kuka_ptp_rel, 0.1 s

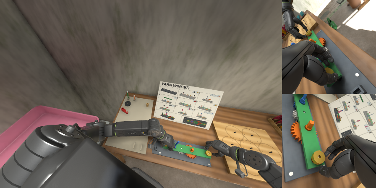R joints 33 61 -62 96 89 -39 -44, 452 -250 66, 0 0 -100, 48 88 0, 25, tips 13 21 105, 20 58 105, 5 58 105, -8 33 55, -18 33 50. L joints 20 28 -58 112 -136 62 160, 344 -11 65, 0 0 -100, -19 98 0, 25, tips 12 -21 105, 20 -58 106, 5 -58 105, -8 -34 55, -18 -33 50. Torso joints 809. Base. Camera 123 38 700, 61 34 -72, 49 -87 0

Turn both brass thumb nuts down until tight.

R: PTP_REL {A1 -1.56, A2 1.45, A3 -0.59, A4 4.06, A5 -4.00, A6 1.51, A7 4.50}
R: GRIP(24.1)
L: PTP_REL {A1 1.97, A2 -0.46, A3 0.92, A4 -3.32, A5 2.96, A6 -0.30, A7 -2.69}
L: GRIP(24.4)
